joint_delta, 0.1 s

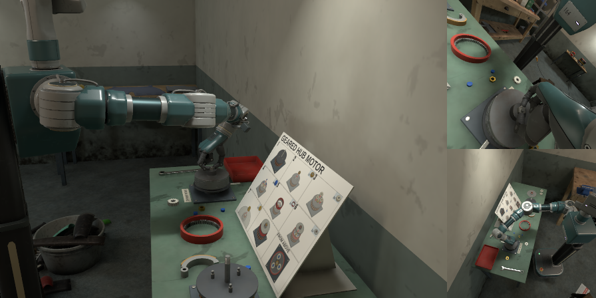R joints 84 8 -102 50 120 -103 -135, 540 -6 89, 0 1 -100, -100 5 0, 4, tips 17 33 106, 19 60 107, 6 45 62, -10 43 56, -22 42 50. Torso joints 736. Base. Camera -41 -1104 585, 47 82 -32, 87 -50 1

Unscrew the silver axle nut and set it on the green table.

R512453464502409437289496t502508497i501491495m500500500r500500500l501500500 T501 B500500500
